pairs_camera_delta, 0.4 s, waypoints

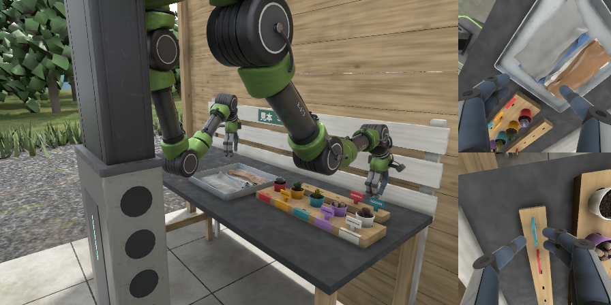R 546 147 1091, 1 97 25, -83 15 -54, 25, tips 0 -22 146, 12 21 147, -12 21 147. L 15 -9 1350, 1 97 25, 32 -24 92, 79, tips 0 49 145, 12 -47 147, -12 -48 147. Base. Camera 1320, -1 -97 -25

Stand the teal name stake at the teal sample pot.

R: position x=+2 y=+31 z=+7 rotation rx=+0.0 ry=-0.8 rz=-0.6 grip=+1 thumb thumb_x=+0 thumb_y=+1 thumb_z=+0 index index_x=+0 index_y=+0 index_z=-1 middle middle_x=+0 middle_y=+0 middle_z=-1 | L: position x=+1 y=+0 z=+0 grip=+1 thumb thumb_x=+0 thumb_y=+0 thumb_z=+0 index index_x=+0 index_y=+0 index_z=+0 middle middle_x=+0 middle_y=+0 middle_z=+0 | base forward=+0 left=+0 turn_left=+0.0
